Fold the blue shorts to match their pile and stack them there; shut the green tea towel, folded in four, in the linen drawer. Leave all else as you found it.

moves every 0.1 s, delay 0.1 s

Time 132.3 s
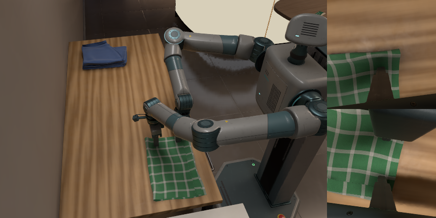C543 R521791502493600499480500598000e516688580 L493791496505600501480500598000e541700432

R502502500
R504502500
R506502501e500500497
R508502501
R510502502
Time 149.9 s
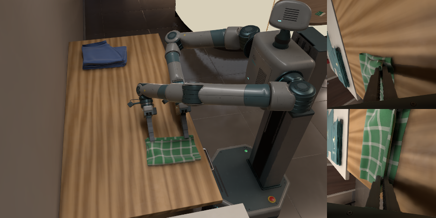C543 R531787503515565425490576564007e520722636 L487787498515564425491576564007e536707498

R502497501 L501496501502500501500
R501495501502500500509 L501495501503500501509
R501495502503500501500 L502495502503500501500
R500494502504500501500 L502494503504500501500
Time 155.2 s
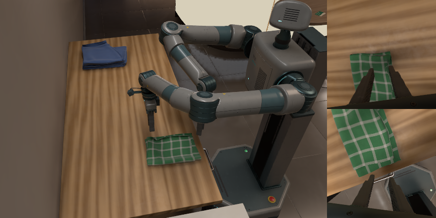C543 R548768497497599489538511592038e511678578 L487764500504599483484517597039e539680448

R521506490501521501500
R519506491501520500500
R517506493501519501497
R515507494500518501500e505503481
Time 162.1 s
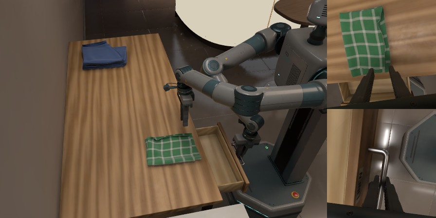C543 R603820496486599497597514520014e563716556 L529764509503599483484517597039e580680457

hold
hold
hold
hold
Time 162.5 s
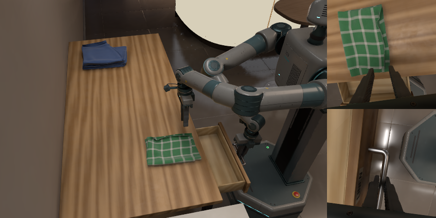C543 R603820496486599497597514520014e564716557 L528765509504599483484517597039e580680457

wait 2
R501499501500500500500
hold
R503499501
R504499502
R506499502
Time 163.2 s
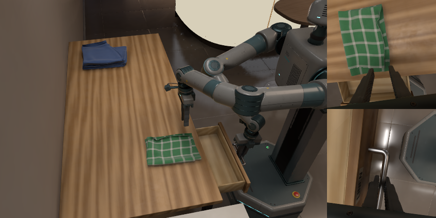C543 R603820496486599497597514520014e564716557 L529764509504599483484517597039e580680457

R508499503
R509499503
R509499503
R510499503
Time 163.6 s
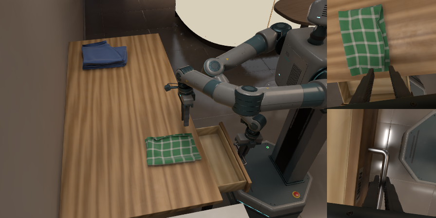C543 R605820497486599497597514520014e565716556 L529764509504599483484517597039e580680457

R511499503
R512499503e502508500
R512499504e502512502
R513499504e502515504
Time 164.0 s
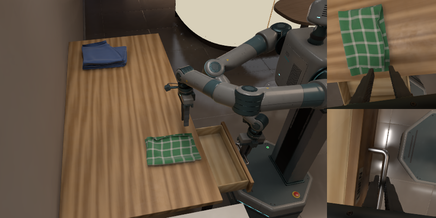C543 R608820497486599497597514520014e565718555 L529764509504599483484517597039e580680457

R513499504e503517504
R513499504
R514499504
R514499504
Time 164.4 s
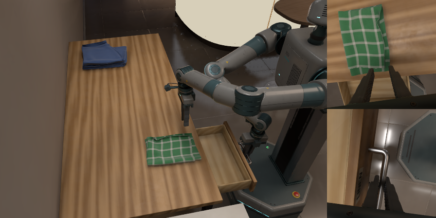C543 R612820498486599497597514520014e566722556 L529764509504599483484517597039e580680457

R514499504
R514499504
R514499504
R514499504
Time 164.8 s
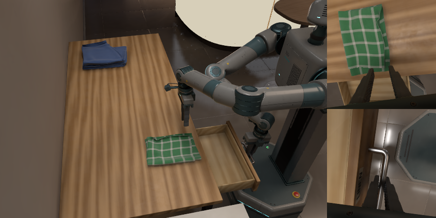C543 R616820499486599497597514520014e568724554 L529764509504599483484517597039e580680457

R513499504
R512499504
R512499503e503513503
R511499503e503516505
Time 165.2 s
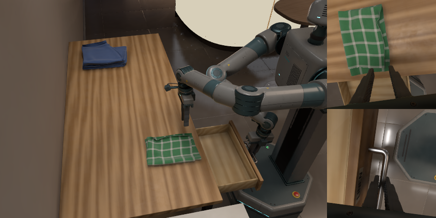C543 R620820499486599497597514520014e569725553 L529764509504599483484517597039e580680457

R511499503e503518506
R510499503
R509499503
R508499503
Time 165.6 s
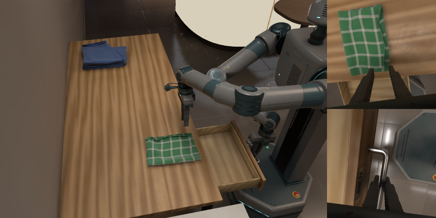C543 R623820500486599497597514520014e570730554 L529765509504599483484517597039e580680457

R507499502
R505499502
R504499502
hold
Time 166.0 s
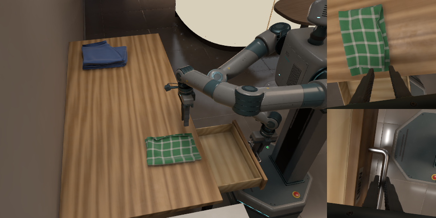C543 R625820500486599497597514520014e571731553 L529764509504599483484517597039e580680457

hold
hold
hold
R502499501500500500514
R502499501500500500509
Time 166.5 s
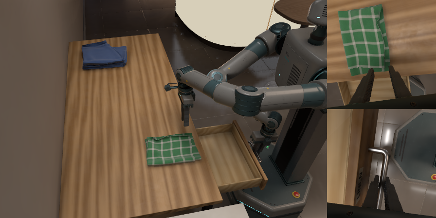C543 R625820501486599497597514520014e571731553 L529764509504599483484517597039e580680457

R501499501500500500505
R500499501
R500497501499501500500
R500493501
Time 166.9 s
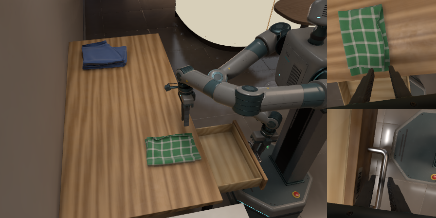C543 R625819501486599498597514520032e571731553 L529764509503599483484517597039e580680457

R501488501
R502479502
R503471502500500500503
R503463501500501500500
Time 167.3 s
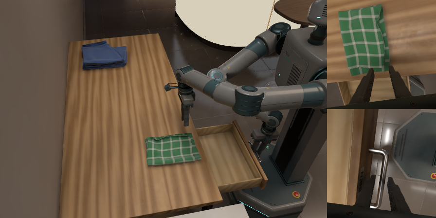C543 R625816501486599497597514519032e570730553 L529764509504599483484517597039e580680457

R503459502
R503457502
R503457502500501500500
R502461502500502500500
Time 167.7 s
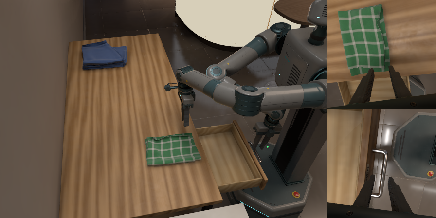C543 R626803501486599497597514519035e568722552 L529764509504599483484517597039e580680457

R501466502
R499473502500503500500 L500499500
R496477502500504500503 L499499500
R491480502500507500500 L497500500501500500500
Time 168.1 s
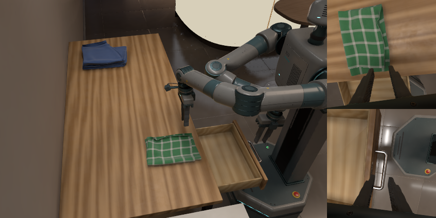C543 R626790502486599497598514516037e567715551 L529764509503599483484517597039e580680457

R486481503499509500500 L495502499
R480482503499512500500 L493503498502500500500
R476482503499514500500 L491503497502500500500
R472483503499515500500 L489504497503500500500
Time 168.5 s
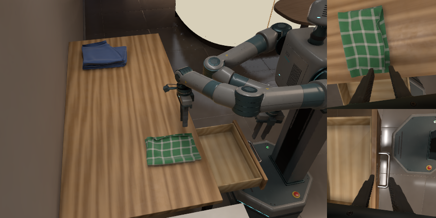C543 R621783502486599498599514504038e563711556 L527765509504599485484515598039e580682457

R469483502498516500500 L487504497503501501503
R466485502498518500500 L486505497504501501500
R465486502498519500503 L485505496504501501500
R464487503498520500500 L484506495504500500500
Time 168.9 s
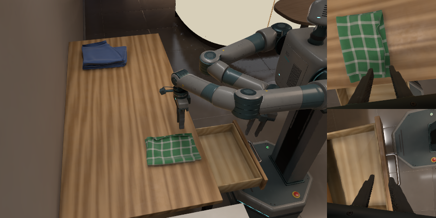C543 R611778503486599498598513487038e560709562 L523767507503599488485512598042e580684457

R463488503498520500500 L483506495504500500500
R463490502498519501500 L483507495504500500500
R463492502498519501500 L482507495505501501500
R465494502498518501500 L482507494505501501500e497512506
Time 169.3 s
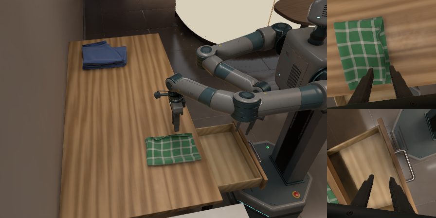C543 R597774504486599500591513461041e556706572 L516770505504600494485506599042e579689457

R467495502498518501500 L482507494505501501500e496510509
R468498502499517501500e495496516 L482507495504500500500
R468499502499517500500 L482506495504500500503
R466500501498518500500 L483505495504500501500
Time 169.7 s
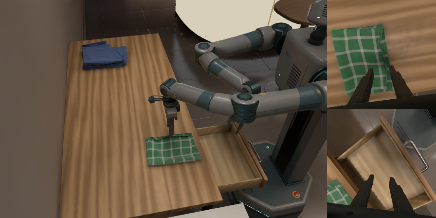C543 R585773504486599501581512443041e554705578 L509773503504600500486501599042e578692460

R465501501498519501503 L485506495504501501500
R463502501498520501500 L486506495504501501500
R462502501498520501500 L486505496
R461502501498520501500 L487504496503500501500
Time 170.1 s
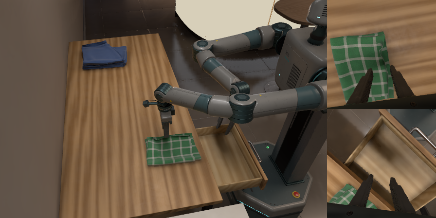C543 R574773504486599502568511428044e553705582 L504775502504600504486496599045e578695462

R461502501498520501500 L489504498503500500500
R461502501498520501500 L491503497
R463503500498520501500 L494502498502500500500
R464503500498519501500 L496501498
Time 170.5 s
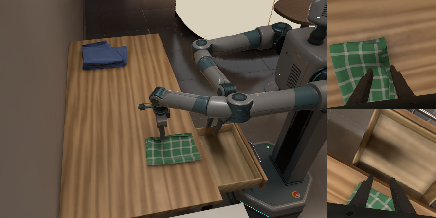C543 R559775505486599504546510412044e553707586 L499777500504600508487492599045e577698468

R466503500499518501500 L498500499501500501500
R469502500499516501500
R472502501499514501500 L501499500
R477502501499512502500
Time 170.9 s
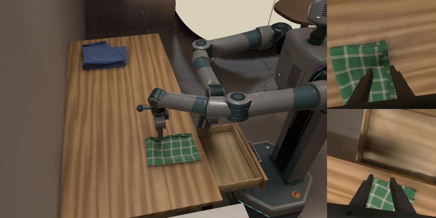C543 R548776504487599505528509404044e553707586 L497777500504599510487491599045e577699469

R481501501499510502500
R487501500499508501500
R491500500
R496500500500503500500
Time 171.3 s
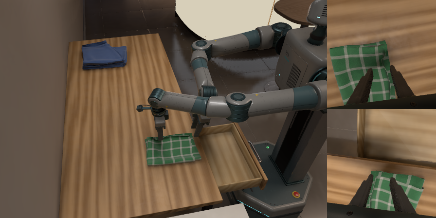C543 R541777505486599506515508401044e553708586 L497777500503599510487491599045e577699469

R498499500
hold
hold
hold
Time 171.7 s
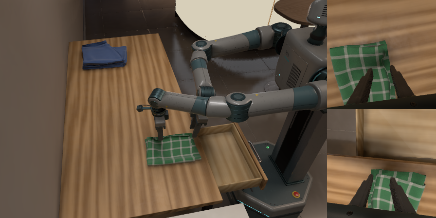C543 R539777505487599506513508401044e553708585 L497777500503599510487491599045e577699469

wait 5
L503499500 B502504500
B506514500
B512528500
B517541500
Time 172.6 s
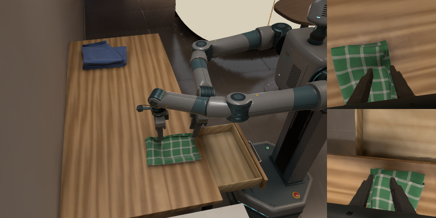C543 R538777502486599506513507401044e552708579 L497777497503600509487492599045e576699462

B521549500
B522551500
B520546500
B515536500
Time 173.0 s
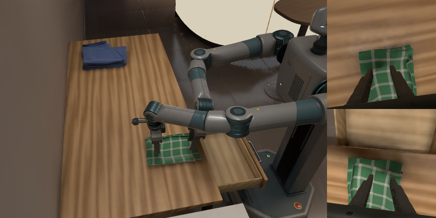C543 R535777481487599506513508401044e549708562 L493777476503599510486491599045e572699445

B509521500
hold
hold
hold
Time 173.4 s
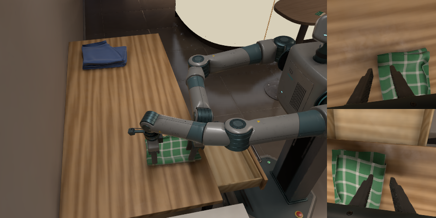C543 R532777470487599507513509401044e546708552 L491777465503599510487491599045e570699434

hold
hold
hold
hold
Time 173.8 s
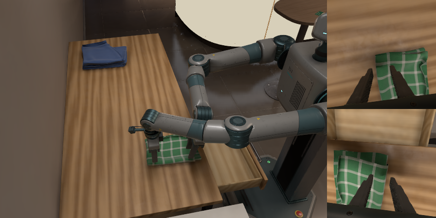C543 R532777471487599506513508401044e546708552 L491777466503599509487491599045e570699435

L502498502
hold
hold
hold
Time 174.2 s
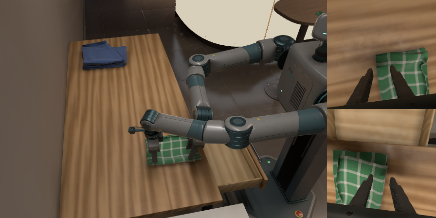C543 R532777471487599506513508401044e546708551 L491777466503599510487491599045e570699435

R501502500 L502502500
R501506501 L503505500
R501512501 L503511500500500501500
R501516501500500499500 L504516500
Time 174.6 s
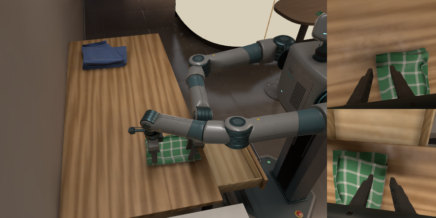C543 R532778471487599506513508401044e546708552 L491778466503599510487491599045e570700435

R501520500 L504520499
R501521500 L504521500
R501520500 L503519500500500501500
R501517501 L503516500
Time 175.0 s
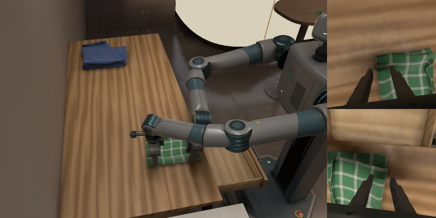C543 R532784471488599506513508401044e547712551 L492784466503600510487491599045e570703434

R501513501 L502512500
R501510500 L503510500
R501507500 L502508501
R501506500 L502506501
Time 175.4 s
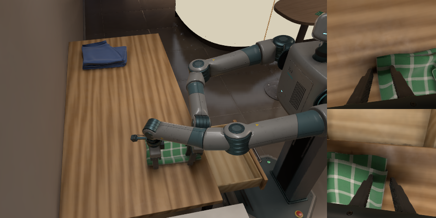C543 R532790471488599506513508401044e548715551 L492790466502600510487491599045e571707434

R501504501 L501504500
R501503501 L502503500
R501503502 L501503501
R501503502501500499497 L501503502501500500496
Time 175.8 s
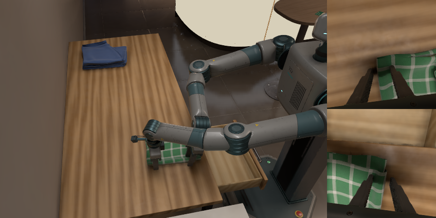C543 R532791471487599506513508401044e548716551 L492791466502600509487491599045e571708434

R501503503502500499500
R500503504503500500494 L501503504502500500494
R500503505 L501503505503500501500
R499502506503500501493 L501503506503500501493
